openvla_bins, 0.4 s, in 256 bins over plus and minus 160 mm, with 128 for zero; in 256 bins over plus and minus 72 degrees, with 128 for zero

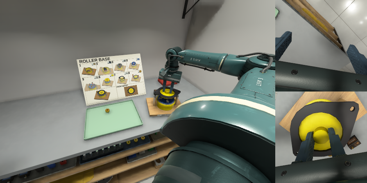R 174 -7 643, 0 82 57, -90 -25 37, 28. L -372 74 193, 0 82 57, -67 42 -61, 110. Base. Head -48 35. Camera 495, 0 -82 -57

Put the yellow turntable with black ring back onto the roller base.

127 134 133 128 128 128 0 128 128 128 128 128 128 255 128 128 128 128 128
